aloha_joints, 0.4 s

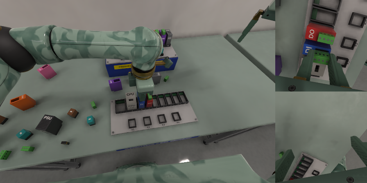R joints 124 73 -97 92 150 -136 115, 452 -469 251, 0 0 -100, -70 -71 0, 110. L joints 100 4 -93 99 124 -106 41, 392 -53 103, -1 1 -100, -100 -4 1, 27. Torso joints 295. Base. Head -7 55. Camera 155 -9 469, 57 -7 -82, -12 -99 0
[1.742, 0.071, -1.624, 1.730, 2.169, -1.846, 0.710, 0.24, 2.169, 1.281, -1.691, 1.603, 2.610, -2.382, 2.015, 1.00, 0.295, 0.000, 0.000, 0.000, -0.121, 0.961]

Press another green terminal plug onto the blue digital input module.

[1.717, 0.065, -1.641, 1.723, 2.138, -1.836, 0.706, 0.15, 2.168, 1.280, -1.691, 1.600, 2.609, -2.381, 2.013, 1.00, 0.295, 0.000, 0.000, 0.000, -0.121, 0.961]
